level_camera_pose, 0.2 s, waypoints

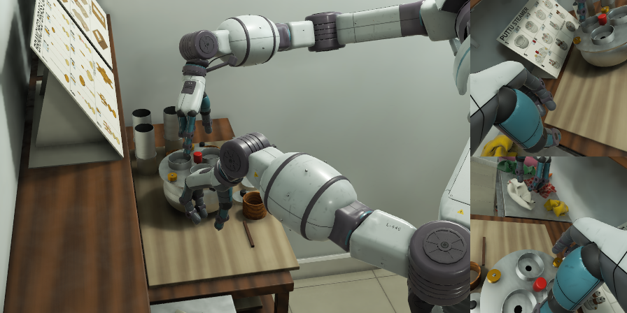R -96 958 1668, 11 99 -5, -40 -1 -92, 78, tips 21 -8 153, 21 126 154, 9 54 93. L -55 968 1320, 0 100 0, 81 0 -59, 33, tips 22 -31 153, 34 -84 155, 9 -84 154. Base. Camera 1174, 0 52 85, 100 -1 0
R476740667511599495460499408078t500500500i500500500m500500500 L486742580500600500581500441033t500500500i500500500m500500500 B500500500

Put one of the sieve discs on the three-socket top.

R477738669511599495460499408064t500511500i500491501 Li500499500
